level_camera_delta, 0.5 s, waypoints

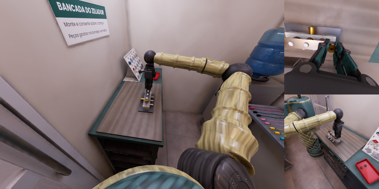R 54 426 658, 0 100 0, 35 0 94, 22. Head -34 38. Camera 544, 0 62 79, 100 0 0

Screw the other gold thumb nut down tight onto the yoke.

R500500500499620500490 E500500
